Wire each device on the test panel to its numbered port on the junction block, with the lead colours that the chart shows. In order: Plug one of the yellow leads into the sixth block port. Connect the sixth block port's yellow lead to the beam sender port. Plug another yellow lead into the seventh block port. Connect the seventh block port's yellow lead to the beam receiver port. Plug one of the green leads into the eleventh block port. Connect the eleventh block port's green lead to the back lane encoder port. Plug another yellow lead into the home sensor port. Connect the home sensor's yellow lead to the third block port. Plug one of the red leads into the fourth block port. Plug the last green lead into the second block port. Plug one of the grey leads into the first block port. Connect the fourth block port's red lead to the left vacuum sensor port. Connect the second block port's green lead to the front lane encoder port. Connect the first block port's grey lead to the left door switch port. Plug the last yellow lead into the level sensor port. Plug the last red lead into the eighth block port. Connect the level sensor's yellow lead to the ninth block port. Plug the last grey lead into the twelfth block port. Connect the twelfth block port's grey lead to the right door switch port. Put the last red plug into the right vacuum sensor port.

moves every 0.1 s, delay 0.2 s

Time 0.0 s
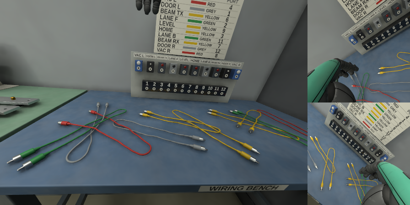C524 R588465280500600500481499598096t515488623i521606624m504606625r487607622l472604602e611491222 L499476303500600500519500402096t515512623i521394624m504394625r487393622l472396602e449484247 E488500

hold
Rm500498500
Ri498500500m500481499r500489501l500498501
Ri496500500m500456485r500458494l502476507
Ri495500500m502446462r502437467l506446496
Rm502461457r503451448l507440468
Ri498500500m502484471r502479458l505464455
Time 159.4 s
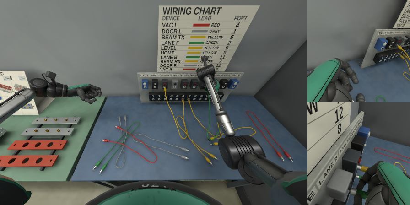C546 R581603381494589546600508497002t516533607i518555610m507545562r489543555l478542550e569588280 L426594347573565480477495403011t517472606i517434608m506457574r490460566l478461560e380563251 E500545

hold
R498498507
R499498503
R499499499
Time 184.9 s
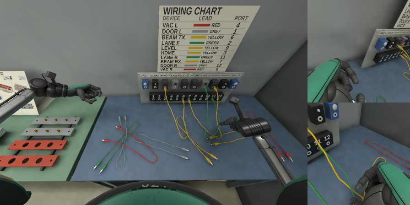C546 R594618327475589539590506544008t515530624i516562625m506544574r490540566l479539559e599590213 L426595347573565480477495403011t517472606i517434608m506457574r490460566l478461560e380563250 E500545

R527507504496475495500t500502500i500497499l499500500
R526508503497475495500t501510497i502491497m500500498r500501498l500500498
R525509503498474495500t499498501i499504501m500501500r500501500l501500500e525470504
R523511503498474495500t499495502m500500501r500500501l501500501e524470508
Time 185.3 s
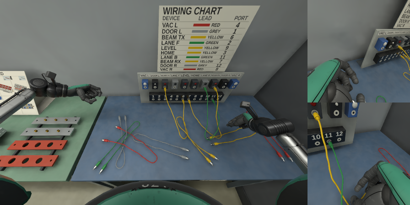C546 R605621328470592524569504572001t515534623i516557624m506543574r490540566l478539559e610579213 L426595347573565480477495403011t517472606i517434608m506457574r490460566l478461560e380563250 E500545

R520513503499475495500e520474511
R516516503499475494500
R513519502500475494500
R510520502500477495500
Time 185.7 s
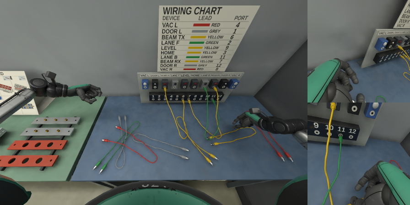C546 R614626329471595510538502592006t515532624i515561625m507543575r490540566l479539560e619568218 L426594347573565480477495403011t517472606i517434608m506457574r490460566l478461560e380563250 E500545

R506513501500485497500
hold
R500500499
hold
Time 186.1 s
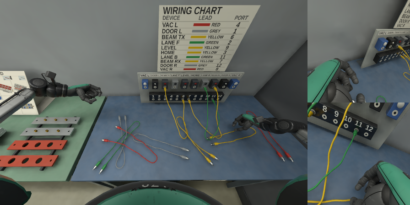C546 R618633329475597503513500599006t515531625i515562625m507543575r490540566l479539560e621565223 L426594347573565480477495403011t517472606i517434608m506457574r490460566l478461560e380563250 E500545

R499502499
R497511500500498499500
R496521500500497499500
R496524500501496500500
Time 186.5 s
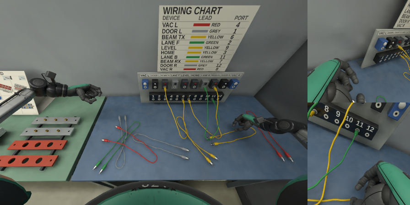C546 R618633329476597503513500599006t515531625i515562625m507543575r490540566l479539560e621566223 L426594347573565480477495403011t517472606i517434608m506457574r490460566l478461560e380563250 E500545

R496522499
R497517499
R499512500500499500500
R500506500
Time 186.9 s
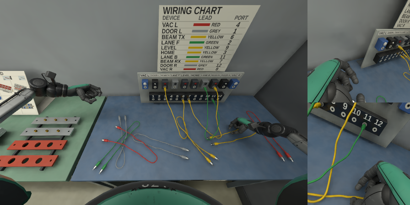C546 R616643329476597502508500600006t515531625i515562625m507543575r490540566l479539560e619570224 L426594347573565480477495403011t517472606i517434608m506457574r490460566l478461560e380563250 E500545

hold
Rt500506500i501496500
hold
Rt500506500i501496500
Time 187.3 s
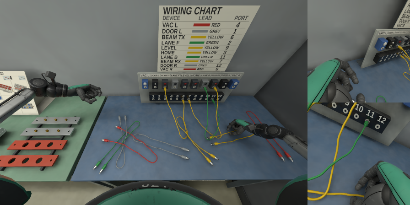C546 R616645329476597502507500600006t515532624i515561625m507543575r490540566l479539560e618571225 L426594347573565480477495403011t517472606i517434608m506457574r490460566l478461560e380563250 E500545

Rt500507499i500496500
Rt500507499i500496500
Rt499507499i500495500
Ri500495500
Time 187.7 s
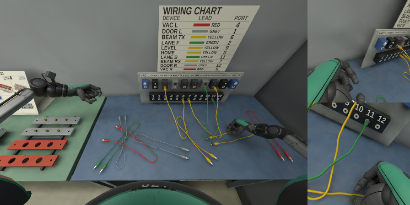C546 R616645329476597502507500600000t516537625i516556625m507543575r490540566l479539560e618571225 L426594347573565480477495403011t517472606i517434608m506457574r490460566l478461560e380563250 E500545

Rt499505500i501495499
Rt499506500i501494499
hold
R499503500t500508497i501494498
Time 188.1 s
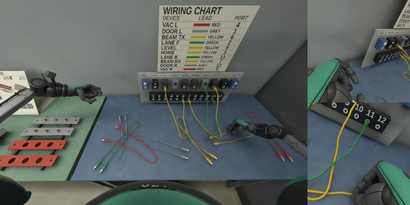C546 R616645329476597502507500600000t516540625i517552626m507543575r490540566l479539560e618571225 L426594347573565480477495403011t517472606i517434608m506457574r490460566l478461560e380563250 E500545

Rt502524491i504480491m500500497r500500498l500500498
R501503500t503536484i506468483r500500497
R503503500500501500500t504540481i507466480m500500497l501500497
R510503501500504500500m500500497r500500497
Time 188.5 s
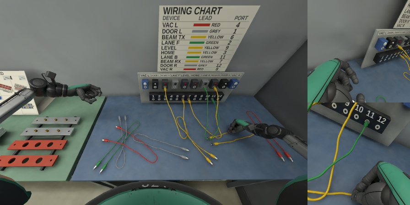C546 R616644329476597502507500600000t515541626i517550625m507543573r490540565l479539559e618571225 L426594347573565480477495403011t517472606i517434608m506457574r490460566l478461560e380563250 E500545

R522503502499507500500t505541480i507466479m500500497r500500497l501500497
R531503503499509500500t505540480m500500497r500500497
R534504503500510500500m500500497r500500497l500500498
R533504502500510500500m500500497r500500497l500500498
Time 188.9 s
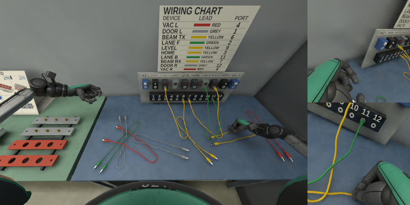C546 R622644330476597504514500599000t514542626i517549625m507543569r491540561l480539555e619571226 L426594347573565480477495403011t517472606i517434608m506457574r490460566l478461560e380563250 E500545

R533503502499510499500m500500497l500500498
R534503503499510499500m500500497r499501498l500501498
R534504503500510499500m500501498
R534504503500510500500m500501498l500501499
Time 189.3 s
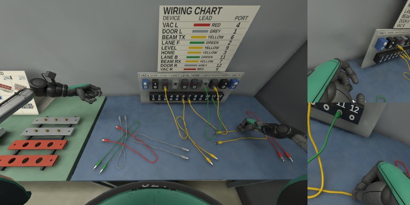C546 R635644332476597507528500596000t514542626i517549625m507544565r491540558l479539553e618572229 L426594347573565480477495403011t517472606i517434608m506457574r490460566l478461560e380563250 E500545

R534504502499510500500r500501499l500501499
R533503503499510499500m500501499
R533503503500511499500r500502499l500501499
R527497502500509499500t505536483i506470482m500500501r500501500l500501500
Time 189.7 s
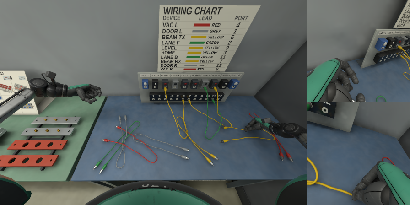C546 R648644334477597510541500591000t514542626i517549625m507545563r490541557l479541551e618573234 L426594347573565480477495403011t517472606i517434608m506457574r490460566l478461560e380563250 E500545

R515485500t503516493i501490495m500501503r500500503l501498502e507488500
R506473500t503494499i499509500m500497507r500498508l501498505
R501466500t503486500i498516501m500498509l501498507
R500466500t501486500i498513500m500499508
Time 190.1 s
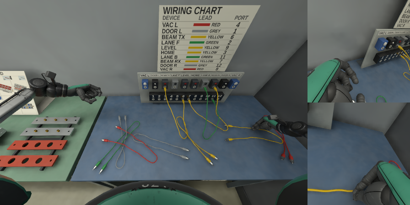C546 R657641334479597512549500587000t513542625i517551625m506545565r490541558l479540552e619569235 L426594347573565480477495403011t517472606i517434608m506457574r490460566l478461560e380562250 E500545

R500467500t500491500r500500502l500500503
R500475501r500500502l500500502
R500487501i500501500
hold
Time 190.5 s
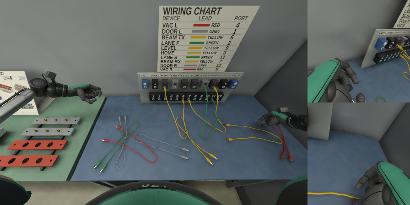C546 R657627335479597512549499587010t515529625i515564625m507544574r490540565l479539559e623563232 L426595347573565480477495403011t517472606i517434608m506457574r490460566l478461560e380563250 E500545

hold
hold
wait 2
R500500499
hold
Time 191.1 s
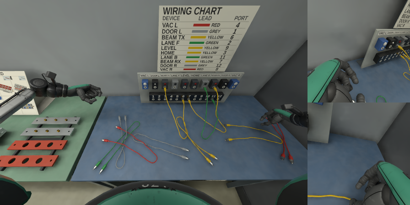C546 R657625335479597512549500587011t515528625i515565625m507544574r490540566l479539560e623562232 L426595347573565480477495403011t517472606i517434608m506457574r490460566l478461560e380563250 E500545

R500500499
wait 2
Ri500501500
Rt500496501i499507502
Rt500484502i499520502
Rt500470500i499530500
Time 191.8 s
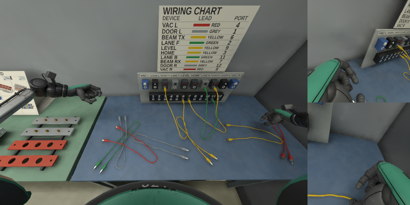C546 R657626335479597512549500587011t515528625i515565625m507544574r490540566l479539560e623562231 L426595347573565480477495403011t517472606i517434608m506457574r490460566l478461560e380563250 E500545

Rt501468498i501529498
Rt500475496i501521496
Rt500487497
Ri500504499
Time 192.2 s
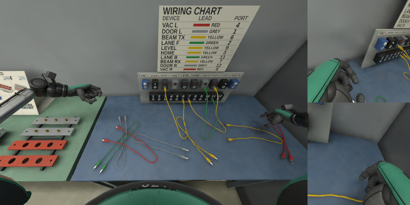C546 R657625335479597512549500587060t515496625i515599626m507544574r490540566l479539560e623562231 L426595347573565480477495403011t517472606i517434608m506457574r490460566l478461560e380563250 E500545

hold
hold
hold
R479491499503494506500t500508502i500497501
R457483498506487512500t500514502i500492502
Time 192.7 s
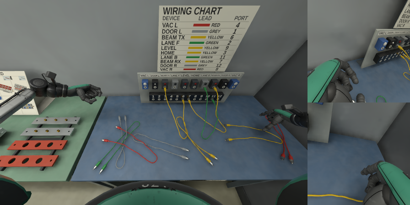C546 R657625335479597512549500587072t515488623i515606624m507544574r490540566l479539560e623562231 L426595347573565480477495403011t517472606i517434608m506457574r490460566l478461560e380563250 E500545

R447481497506483515500t500515500i500489502
R450486497506483516500t500512495i500488500
R462506500505483516500t500510488i500489494
R476527505504485515500t501511484i500490489
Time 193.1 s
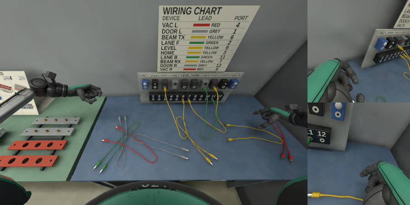C546 R640619334462591513533500594052t515503624i515595626m507544574r490540566l479539560e621567226 L426595347573565480477495403011t517472606i517434608m506457574r490460566l478461560e380563250 E500545

R486531516502490510500t501509487i501489483
R492526522501495505500t501511493i501490488
R494525516t501510498i501490494
R493528506t501510500i501490499
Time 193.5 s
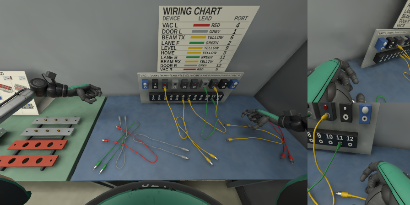C546 R630628337445583509516500599030t516517607i516579611m507544574r490540566l479539560e616575238 L426595347573565480477495403011t517472606i517434608m506457574r490460566l478461560e380563250 E500545

R495519501t500501500i500498499
R499507500t500503498i501494497m500500498r500500498l500500498
Rt500497499i501496500m499500500r499500500l500500499
Rt500501500i500496501r500500501l500500501
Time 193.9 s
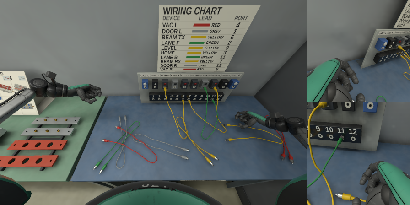C546 R628637341444583509515500599017t517525607i517570607m507544574r490540566l479539560e613578242 L426595347573565480477495403011t517472606i517434608m506457574r490460566l478461560e380563250 E500545

Rt501502501m500500501r500500501l500500501
hold
R498501500t500505498i501493497m500500499r500500499l500500499
R490508501500497500500t500501500i500499500m500500501r500501500l501500500
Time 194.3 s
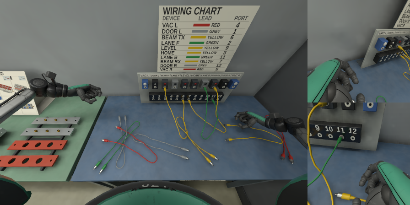C546 R628637340445583509516500599013t517527606i517566608m506543574r490540566l479539560e613578242 L426595347573565480477495403011t517472606i517434608m506457574r490460566l478461560e380563250 E500545

R482515503500494500500i500501501m500500501r500500501
R479517504500493500500m500500501r500500501
R481517504500494500500
R488515503500496500500
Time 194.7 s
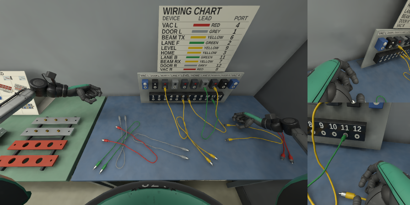C546 R623641341444583506510500599011t518529606i518565608m506543575r490540566l479539560e610581244 L426595347573565480477495403011t517472606i517434608m506457574r490460566l478461560e380563250 E500545

R494514501500498500500
R498512500
R499511499
R500507500
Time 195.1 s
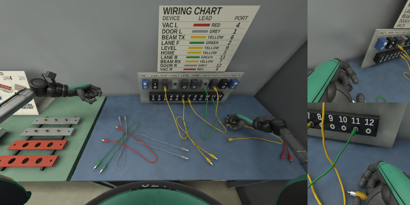C546 R619647342444583503505500600011t518528607i518565608m506543575r490540567l479539560e608583248 L426595347573565480477495403011t517472606i517434608m506457574r490460566l478461560e380563250 E500545

hold
hold
Rt500503500i500496500
Rt500505500i500495500
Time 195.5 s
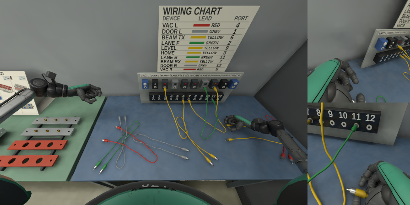C546 R619649342444583503505500600011t518528607i518565608m506543574r490540566l479539560e607583249 L426595347573565480477495403011t517472606i517434608m506457574r490460566l478461560e380563250 E500545

Ri501495500
Rt500499500i501495500
Ri501495500
Ri500495500
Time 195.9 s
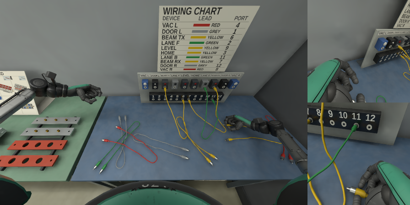C546 R619649342445583503505500600005t518532607i518560608m506543574r490540566l479539560e607583249 L426595347573565480477495403011t517472606i517434608m506457574r490460566l478461560e380563250 E500545

Rt500500499i500499499
Rt500509497i501493496m500500499r500500498l500500499
Rt502516493i503487492m500500497r500500497l500500497
Rt502520490i503484489
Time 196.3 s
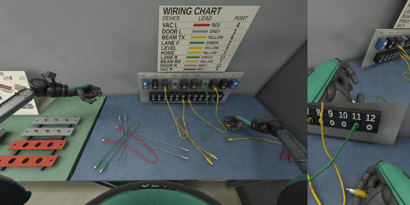C546 R619649342445583503505500600005t518530606i519556608m506543574r490540566l479539560e607583249 L426595347573565480477495403011t517472606i517434608m506457574r490460566l478461560e380563250 E500545

R499501499i504483489m500500497r500500497l501500497
R499497499t502518490m500500497r500500497
R500492499t502518490m500500497r500500497l500500498
R501484499t502516491i504484490m500500497r500500497l500500498
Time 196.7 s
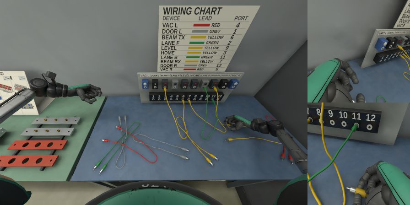C546 R619649342445583503505500600001t518534606i519556607m506543570r490540563l479539556e607583248 L426595347573565480477495403011t517472606i517434608m506457574r490460566l478461560e380563250 E500545

R500478500t501511494i502488493m500500497l500500498e511491490
R500473500t501508496i502491495m500500497r500501497l500501498
R500473500m500500497l500501498
R501482500r500501498
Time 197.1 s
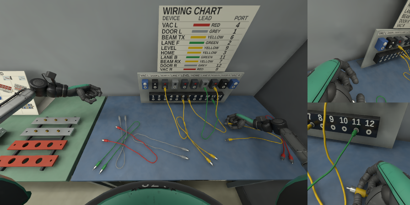C546 R619643342444583503505500600001t518534606i521556608m506544566r490540559l479539554e611580244 L426595347573565480477495403011t517472606i517434608m506457574r490460566l478461560e380563250 E500545

Rt501510495i501488494m500501498r500501498l500501499
R500499500t501508496i501490495l500501499
Rm500501499r499501499l500501499
Ri501490494r499502499
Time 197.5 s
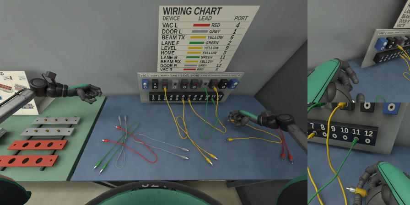C546 R619637342444583503505500600002t517534606i520557609m506544563r490541557l478541552e613579242 L426595347573565480477495403011t517472606i517434608m506457574r490460566l478461560e380563250 E500545

hold
R501499497500503500500
R501496487499513499500
R501490478498522499500
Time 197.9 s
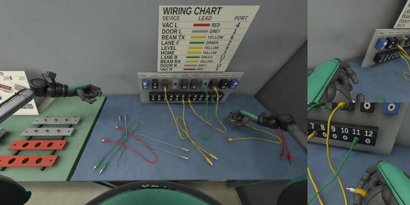C546 R619636342444583503506500600002t517534606i518557609m506545563r490543556l478541551e613579241 L426595347573565480477495403011t517472606i517434608m506457574r490460566l478461560e380563250 E500545

R498482475498525499500t501509495i502489493
R493474479498525500500t502511494i503487492
R486467486499525502500t502513493i503485491e508474462
R480464491501523504500t502515492i504484489e497492468
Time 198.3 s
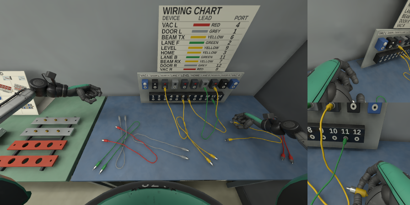C546 R619631334448584518535502594002t517534606i518556609m506545563r490543556l478541551e618569221 L426595347573565480477495403011t517472606i517434608m506457574r490460566l478461560e380563250 E500545

R477469495504521509500t502516491i504482488
R474478496508519513500t502518490i504482487
R471484496511517515500
R469487498512517514500t502517491i504482488
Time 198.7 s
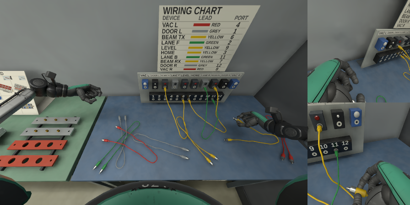C546 R610617331449578537562503578002t518534606i519556608m506545563r490543556l478541551e614572208 L426595347573565479477495403011t517472606i517434608m506457574r490460566l478461560e380563250 E500545

R467488501511517512500t502513493i503486491l500501500
R466487504510517509500t501510495i502488493m500501499
R464485509506517506500t501507497i502490495
R464483513501518503500t501508496i501490494
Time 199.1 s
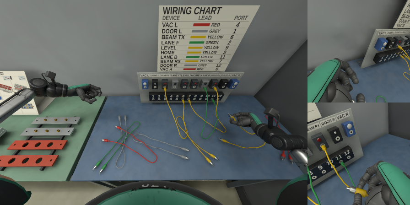C546 R597610332448560561579505562002t518534606i519556608m506545563r490543556l478542551e593590202 L426594347573565480477495403011t517472606i517434608m506457574r490460566l478461560e380563250 E500545

R463481518496519500500t502510494i500488492m500500501e448533538
R464479522491520497500t503512493i502486491e470524551
R464477526487521496500t503514493i503485490e489516568
R466479527485521497500t502516492i504483489e497507582
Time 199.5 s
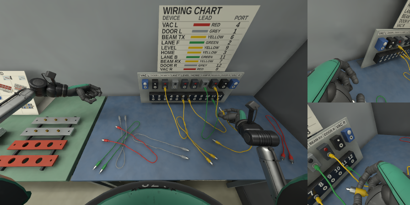C546 R583603338464558573592508539002t518534606i519556609m506546562r490543556l478542551e572604216 L426594347573565480477495403011t517472606i517434608m506457574r490460566l478461560e380563250 E500545

R468486527483520498500t502517490i504482487e493499585
R472495526482519499500e490491581
R477506525482517500500e487486567
R484514525484513500500e484485551
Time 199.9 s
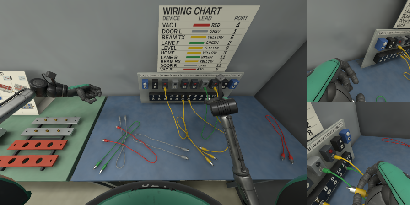C546 R570596348487574566599510508002t518534606i519556608m506546563r490543556l478542551e569604248 L426595347573565480477495403011t517472606i517434608m506457574r490460566l478461560e380563250 E500545

R492516525490507500500e486488533
R497516526495503500500e490491522
R500515527e494493517
R500512524
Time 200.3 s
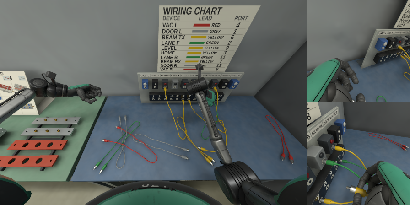C546 R564602358497585553599510490002t518534606i519556608m506546563r490543556l478542551e563599264 L426595347573565480477495403011t517472606i517434608m506457574r490460566l478461560e380563250 E500545

R500507514
hold
Rt502517491
Rt501512494i503486491m500500499
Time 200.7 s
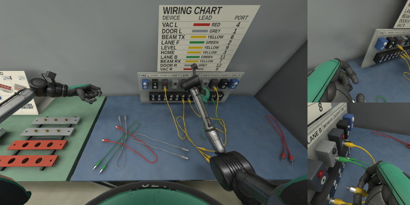C546 R564606366497585552599510490002t518534606i519556608m506546563r490543556l478542551e561597268 L426594347573565480477495403011t517472606i517434608m506457574r490460566l478461560e380563250 E500545

Rt501507497i502490494l500500499
hold
Rl501500500
hold
